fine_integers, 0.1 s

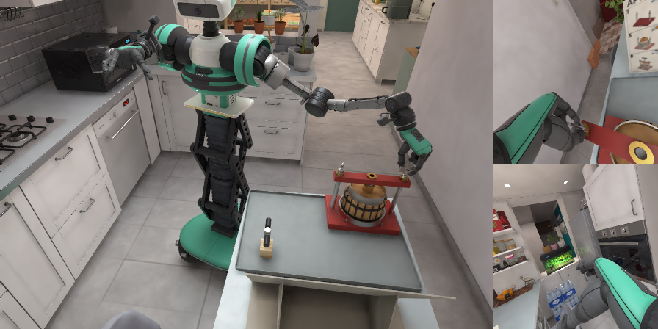R 468 16 516, 59 68 -44, 81 -49 32, 96, tips 15 -12 123, 21 106 124, 4 106 125, -13 107 122, -28 104 102. L 164 838 238, 0 0 -100, -42 -91 0, 7, tips 15 -31 124, 16 -61 126, 7 -45 63, -10 -43 56, -22 -41 51. Base. Camera 1086 733 826, -71 -37 -59, -46 89 0
46788,1631,51598,-20116,-14141,-14947,9600,1495,-1206,12305,2111,10567,12423,395,10634,12532,-1254,10670,12162,-2812,10438,10221,16409,83827,23845,30656,-6771,69,707,1498,-3064,12428,1574,-6091,12561,697,-4451,6307,-973,-4289,5606,-2192,-4137,5089,0,0,0

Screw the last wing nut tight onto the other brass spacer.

46800,1617,51594,-20116,-14137,-14948,9600,1492,-1200,12307,2113,10562,12425,393,10631,12533,-1256,10666,12164,-2813,10435,10223,16415,83845,23306,30662,-6774,61,0,1547,-3737,12271,1660,-5405,12378,693,-4455,6327,-982,-4310,5598,-2159,-4139,5084,-1,-5,0
